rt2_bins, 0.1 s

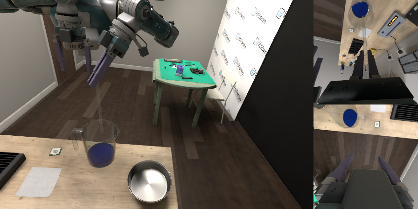R 291 51 306, 0 0 -100, 0 -100 0, 80. L 437 161 333, 31 -47 -82, 86 51 4, 11. Camera 851 311 533, -85 8 -53, 1 99 12

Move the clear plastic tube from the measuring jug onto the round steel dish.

0 128 128 128 128 128 128 0 126 139 130 137 121 121 226
